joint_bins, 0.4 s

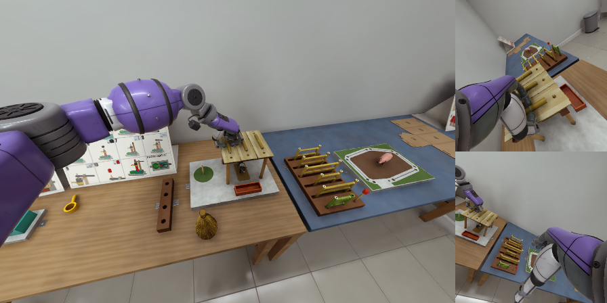R joints -4 83 91 121 102 -115 27, 274 -400 471, 0 0 -100, 100 0 0, 96, tips 15 -12 123, 21 106 124, 4 106 125, -13 107 122. L joints 106 27 -91 77 106 -52 -35, 562 -2 170, 0 -1 -100, -23 97 -1, 8, tips 18 -30 106, 19 -61 107, 7 -44 65, -10 -42 58. Torso joints 459. Base. Head 0 45. Camera 155 0 549, 71 0 -70, 0 -100 0

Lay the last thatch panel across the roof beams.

128 128 128 128 128 128 128 255 128 128 128 128 128 128 128 128 128 128 128 128 129 128 128 129 128 127 129 31 128 127 127 128 128 128 128 128 133 128 129 133 128 128 128 128 128 128
